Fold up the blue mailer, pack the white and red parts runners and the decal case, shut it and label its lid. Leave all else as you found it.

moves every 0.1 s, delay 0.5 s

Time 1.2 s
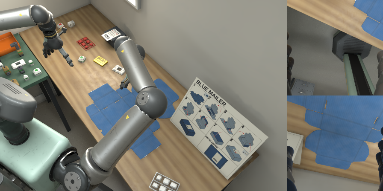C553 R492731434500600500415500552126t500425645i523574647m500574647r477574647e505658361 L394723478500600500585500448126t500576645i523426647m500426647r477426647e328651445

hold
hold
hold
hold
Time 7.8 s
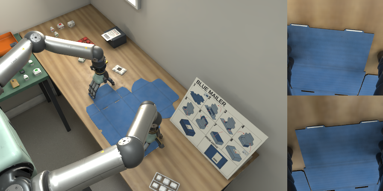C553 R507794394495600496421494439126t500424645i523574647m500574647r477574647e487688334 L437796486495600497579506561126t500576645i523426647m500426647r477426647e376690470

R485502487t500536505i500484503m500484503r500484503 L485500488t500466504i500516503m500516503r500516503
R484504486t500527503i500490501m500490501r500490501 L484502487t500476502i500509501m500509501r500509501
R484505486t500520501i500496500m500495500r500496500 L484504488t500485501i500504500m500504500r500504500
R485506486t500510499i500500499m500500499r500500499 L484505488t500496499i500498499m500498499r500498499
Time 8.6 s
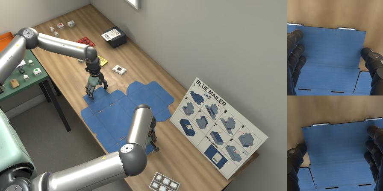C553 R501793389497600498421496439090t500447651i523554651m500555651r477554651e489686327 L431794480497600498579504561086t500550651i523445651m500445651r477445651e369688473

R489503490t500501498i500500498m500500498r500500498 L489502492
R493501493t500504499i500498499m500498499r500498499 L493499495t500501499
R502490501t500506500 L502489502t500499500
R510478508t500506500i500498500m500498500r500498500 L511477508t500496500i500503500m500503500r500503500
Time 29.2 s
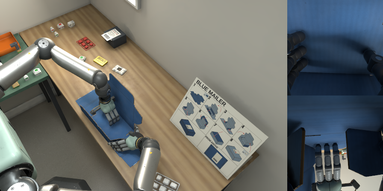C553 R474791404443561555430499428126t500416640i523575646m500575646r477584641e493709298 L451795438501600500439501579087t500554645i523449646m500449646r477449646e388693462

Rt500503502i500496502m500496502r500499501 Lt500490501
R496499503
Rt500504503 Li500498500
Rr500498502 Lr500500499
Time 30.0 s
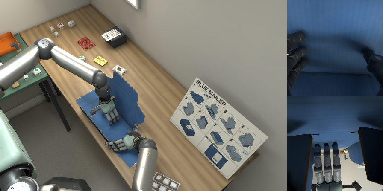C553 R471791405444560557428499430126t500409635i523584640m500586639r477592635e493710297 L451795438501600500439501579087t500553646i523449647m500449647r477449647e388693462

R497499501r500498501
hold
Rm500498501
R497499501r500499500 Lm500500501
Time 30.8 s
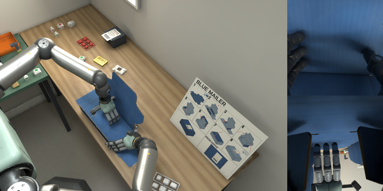C553 R471791405444560557429499430126t500410635i523583641m500585640r477591635e493710297 L451795438500600500439500579086t500553645i523449646m500449646r477449646e388693462

R498503500
hold
R498503500
Lm500501500
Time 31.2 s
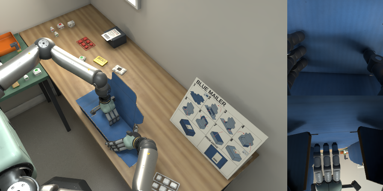C553 R471791405444560557429499430126t500410635i523583641m500585640r477590635e493710297 L451795438501600500439501579087t500553645i523449647m500449647r477449646e388693462

Rr500500501
hold
hold
Rr500498501
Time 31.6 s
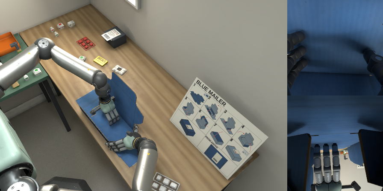C553 R471792405444560557429500430126t500410635i523583641m500585640r477590635e493710297 L451795438501600500439501579087t500553645i523448646m500449647r477449646e388693462

Lt500490501i500500501
hold
hold
hold
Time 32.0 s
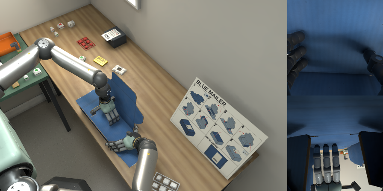C553 R471792405444560557429500430126t500410635i523583641m500585640r477591635e493710297 L451795438501600500439501579087t500553645i523449647m500449646r477449646e388693462

Lm500501501
hold
hold
hold
Rr500499500
hold
Lm500501500
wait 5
Lt500490502
Li500501500
hold
Lm500501500
Ri500499500
Lt500489501
hold
hold
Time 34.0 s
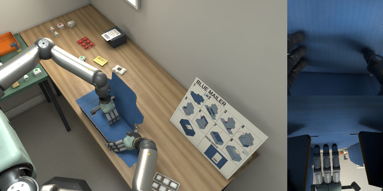C553 R471792405444560557429500430126t500410635i523583641m500585640r477591635e493710297 L451795438501600500439500579087t500554645i523449647m500449647r477449646e388693462

Rr500501500
Rm500499500 Lt500489500
hold
Ri500499501r500498501
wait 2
Rr500499501 Li500500501
hold
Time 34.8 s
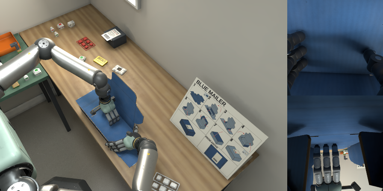C553 R471792405444560557429500430126t500410635i523583641m500585640r477592635e493710297 L451795438501600500439500579087t500554645i523449646m500449646r477449646e388693462

hold
R498500500
R498500499500500500500
R498500499
R498499499
R499499498m500499501 Li500501501
R499498498500501500500i500501500 Lm500501501
R499498498
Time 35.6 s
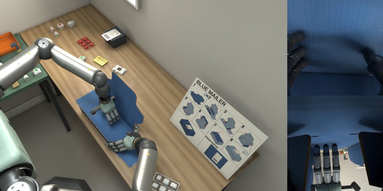C553 R471792405444560557429500430126t500410635i523583641m500585639r477592635e493710297 L451795438501600500439501579086t500553645i523448647m500449646r477449646e388693462

R499498498t500505503i500499500m500498501r500498501 Lt500490501i500502500
R499498498t500506504i500498501m500497502
Rt500507504i500497501r500497502
R498500499t500508504i500498501m500497502 Lm500501500
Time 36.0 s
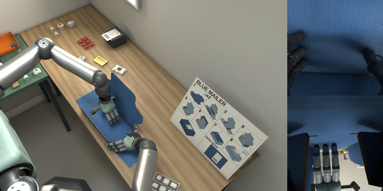C553 R471792404444560557429500430126t500410635i523582641m500584640r477591635e493710296 L451795438501600500439501579086t500553645i523448647m500449646r477449646e388693462

R498501499t500508505i500497502m500496502r500496503
R498503499t500508504m500496502
R498504499t500508504i500497501m500495502r500496502
Rt500510506i500496502m500494503r500495503
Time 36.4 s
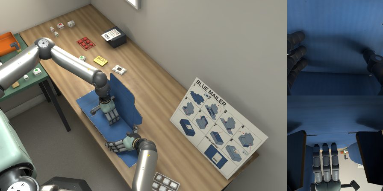C553 R471791403444560557428500430126t500411636i523582642m500583641r477591635e493710295 L451795438501600500439501579086t500553645i523449647m500449647r477449646e388693462

Rt500510506i500495502m500494503
R498503500499501500500t500511506m500494503
Rt500513506i500493503m500493503r500495503
Rt500514507i500492504m500492504
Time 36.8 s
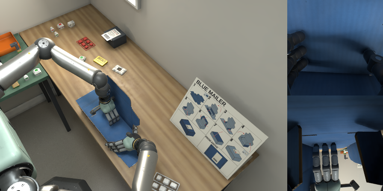C553 R471791403444560558428500430126t500413638i523579643m500581642r477589637e493710295 L451795438501600500439501579086t500553645i523449646m500449647r477449646e388693462

R497503500499500500500i500491504m500491504
Rt500515506i500489504m500491504r500496502
R497504500t500517507i500487505m500489504r500496502
Ri500486505r500496502
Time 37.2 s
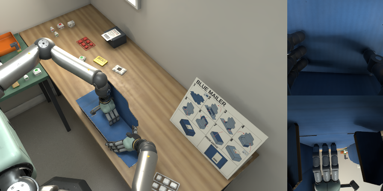C553 R471792403445560558428501431126t500415639i523578644m500580643r477587638e493710295 L451795438501600500439501579086t500553645i523449646m500449647r477449646e388693462

Rt500518507i500485505m500488504
Rt500519507i500484505
Rt500519508i500483506m500488505
Rt500519508r500491504 Li500501501
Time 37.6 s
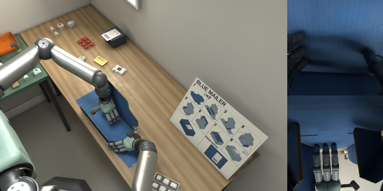C553 R472791403445560558428501431126t500416640i523578644m500579644r477584640e493710295 L451795438501600500439501579086t500553645i523449646m500449647r477449646e388693462

Rt500520508 L498499501t500492500i500504500m500504500r500505500
Rt500523509i500482506m500486505r500490505 L495480504i500505500m500505500r500506500
L492461507t500493500i500508500m500508500r500509501
Rt500525509i500481506m500484505r500487505 L488453509498499498500t500493500i500510500m500510500e480467508
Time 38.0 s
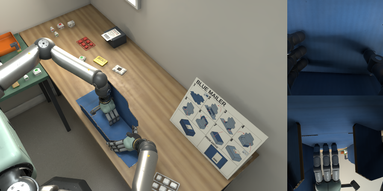C553 R472791403445560558428500431126t500418640i523577644m500577644r477581641e493710295 L451795438501600500439501579086t500553645i523449646m500449647r477449646e388693462

Rt500527509i500481506m500482506r500485506 L483460508496499497500i500511500m500511500r500506500e472467511
L476473507493499495500t500494500i500505500m500505500r500505500e462482517
Rt500528509i500481505r500486505 L467485508490498493500t500497500i500505500m500505500r500505500
R496507500t500529509i500481505m500483505 L457490509486497490500t500496500i500502500r500505500
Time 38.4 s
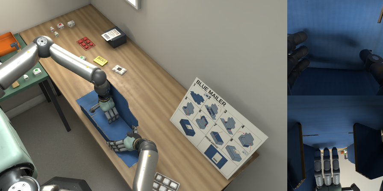C553 R472791403444560557428500431126t500418641i523575646m500577645r477580642e493710295 L450790439501600499439502579076t500547645i523453646m500453647r477453646e386692463

Rt500530509i500480505m500482506r500485505 L450492509483496488500t500492499i500505500m500505500
Rt500531509i500486504m500483505r500488504 L448493508482496487500t500499500i500501500m500501500r500501500
Rt500526509i500488504m500485505r500490504 L453494506483497488500t500495499i500503500m500503500r500503500
Rt500519507i500493503m500489504r500494503 L458497504484497489500t500501500i500499500m500499500r500501500
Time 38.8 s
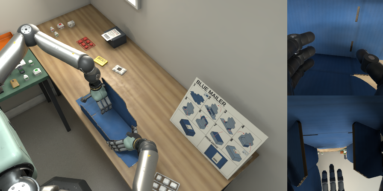C553 R472791403444560557428500430126t500419641i523573647m500576645r477577644e493710295 L442775442507599491438511578061t500541645i523462647m500462647r477460647e373680469

Rt500513505i500496502m500492503r500497502 L469503500487498491500
Rt500509504i500497501m500494503r500498501 L481510495491498493500
Rt500506503i500498500m500495502r500498501 L493519489493499495500
Rt500505502i500499500m500495502r500498501 L504527483494500496500e505508501
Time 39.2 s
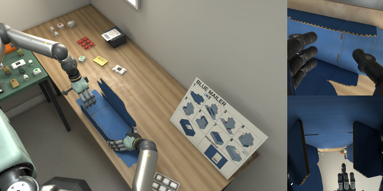C553 R472790403445560558428500431126t500420642i523572647m500576645r477577644e493710294 L421772445526591469439540568053t500536645i523465647m500465647r477464647e336687480

Rt500509504m500493503r500494503 L513525488495500497500e516508504
Rt500511505i500498501 L521513502e523504506
Rt500515506i500495502m500490504r500491504 L526504512e528500506
Rt500521508i500491503m500486505r500487505 L529500514e530499507
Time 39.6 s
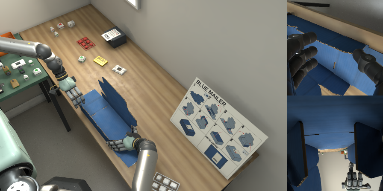C553 R472791403445560558428500431126t500419641i523573647m500578645r477581642e493710295 L410774444538581455443559557053t500536645i523465647m500465647r477465647e310696478

Rt500523508r500486505 L530500508e531499506
Rt500524508i500490503m500485505r500486505 L530500500
Rt500526509i500489504m500484505r500486505 L529500491
L526500482500500499500
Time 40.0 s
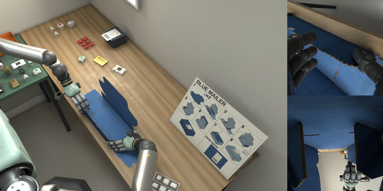C553 R471791404444560557428500431126t500418641i523573646m500578645r477582642e493710295 L417782442540577450445564554054t500537645i523465647m500465647r477465647e315699479

L519499481
Rt500525508i500490503m500485505 L513499483
L499499497502505494500t500495500
Rt500523508i500491503m500486505 L482498520505514486500t500494500
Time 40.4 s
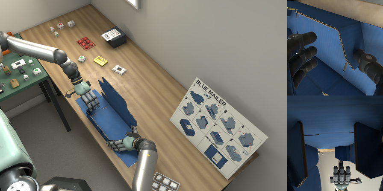C553 R471791404444560558428500431126t500420642i523573647m500577645r477580643e493710295 L430782444540577450445564554055t500537645i523465647m500465647r477465647e328698481

Rt500522508 L470498538508520482500t500494500e466496497
Rt500521508i500492503m500487505r500487506 L468498543508521481500t500498500e469495498
Rt500520507r500487505 L479499541509522480500
Rt500519507i500493502m500488504r500488505 L494501541510522479500t500501500
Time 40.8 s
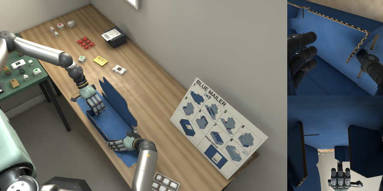C553 R472791403445560558428500431126t500419642i523573647m500577645r477581642e493710295 L436782438540577451446564555059t500542645i523465647m500465647r477465647e336699481

Rt500518507i500494502m500489504 L507502539510521479500
L513503536510520480500
Rr500487505 L517503530510517483500
Rt500519507i500493502m500488504 L522503520509513487500
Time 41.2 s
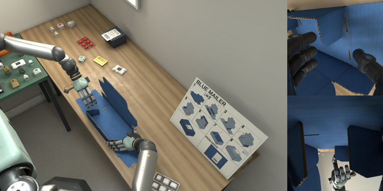C553 R472791403445560558428500431126t500419642i523573647m500577645r477581642e493710294 L425781453545571446482567572054t500536645i523465647m500465647r477465647e324698481

L524503504507509491500
Rt500520507r500486505 L525502485504505496500
Rt500522508i500492503m500487505r500485506 L516500475501499501500
Rt500524508i500491503m500486505r500484506 L501498474498494505500e494498499
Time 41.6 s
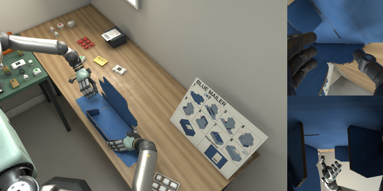C553 R471791403444560558428500431126t500419642i523573647m500578645r477581642e493710294 L429782470548565441525554580054t500537645i523465647m500465647r477465647e328699481

Rt500526508i500490503m500484505r500483506 L492497476494488511500
L491496478491483517500
L496497478489480520500
Rt500525508m500485505 L502497476489479521500
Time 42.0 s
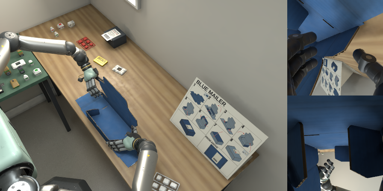C553 R471791403444560558428500431126t500419642i523573646m500578645r477581642e493710294 L439784469548564440540545580054t500537645i523465647m500465647r477465647e339700481

L508498474490479520500t500498500
Rt500522508i500491503m500486505 L515498471491480519500
Rt500521507i500492503m500487505r500484506 L518499473495485515500
Rt500519507i500493503r500485506 L519500479499493508500t500497500e526497498
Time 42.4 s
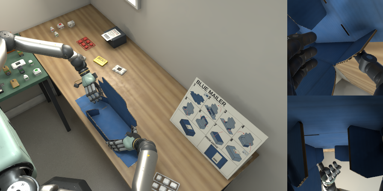C553 R471791403444560558428500431126t500420642i523573646m500577645r477581642e493710295 L437783459547568444513558581056t500538645i523465647m500465647r477465647e334699481

Rt500519507m500488504 L508499491500498503500
Rt500518507m500487505 L487498512498496503500t500494500
L470498527495494503500t500494500
Rt500521508i500492503m500486505r500483507 L464498534494494503500t500498500
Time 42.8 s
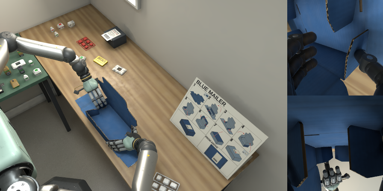C553 R471791403444560558428500431126t500419642i523573646m500578645r477581642e493710295 L441782449543574448471565570057t500539645i523465647m500465647r477465647e337700481

Rt500524508i500491503m500485505r500482507 L465498534495495502500t500501500
Rt500525509i500491503r500481507 L466499533496495502500
L466501532496496501500
Rt500526508i500490503m500485505r500480507 L465503531497499499500e480497497
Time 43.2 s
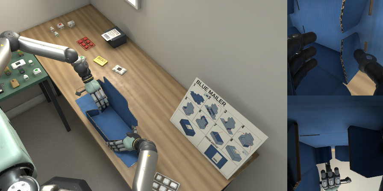C553 R471791403444560558428500431126t500419642i523573647m500578645r477582642e493710295 L440782449541577450461564566054t500537645i523465647m500465647r477465647e341699481

L466505530498500498500
L470504527498500498500
L477503520
Rt500524508i500491503 L489501509
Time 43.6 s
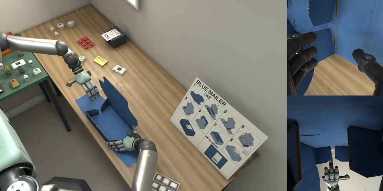C553 R471791403444560557428500431126t500419642i523573647m500578645r477581642e493710295 L425781464543574448454567558054t500536645i523465647m500465647r477465647e327699481

hold
Rt500521508i500492503m500487505r500481507
Rt500520507i500493502r500482506
R498501499502501501500t500518507i500494502m500489504r500483507 L500503498
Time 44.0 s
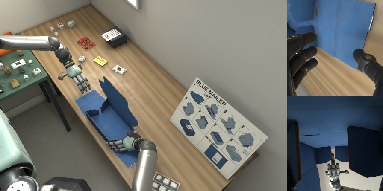C553 R471791403444560557428500431126t500420642i523573647m500578645r477581642e493710295 L412783476545571446456571555054t500537645i523465647m500465647r477465647e318699480

R499495498505501503500t500517507i500495502 L499508497499500500500
R500490497506500504500t500518507r500484506 L501510493
R501490497506500504500 L506507487
R500494498m500494502r500483506 L512503481500501500500
